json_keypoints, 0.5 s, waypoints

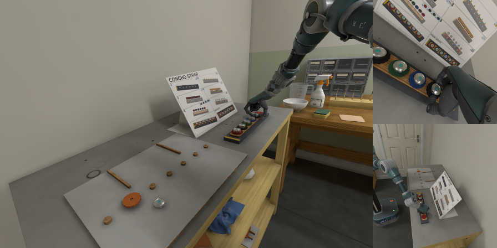R 390 -699 26, 0 1 -100, 97 -22 0, 21, tips 17 22 106, 17 71 108, 6 45 64, -10 43 57, -22 41 51. Base. Camera 283 194 352, 47 -80 -37, -88 -47 -9
{"arm": {"points": [389.8, -700.2, 145.8, 370.3, -694.8, 25.7, 410.1, -703.9, 25.8], "thumb": [16.9, 22.2, 106.4], "index": [17.2, 71.3, 107.7], "middle": [6.4, 44.8, 63.8], "ring": [-9.7, 42.6, 56.6], "little": [-22.1, 41.3, 51.3]}, "base": [0.0, 0.0, 0.000]}

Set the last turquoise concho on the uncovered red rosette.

{"arm": {"points": [389.6, -701.3, 153.5, 368.4, -695.3, 33.5, 411.8, -705.3, 33.5], "thumb": [16.1, 19.8, 106.4], "index": [16.5, 74.5, 107.6], "middle": [6.4, 43.3, 73.4], "ring": [-9.7, 40.7, 64.7], "little": [-21.4, 39.3, 58.5]}, "base": [-0.1, -0.1, 0.000]}
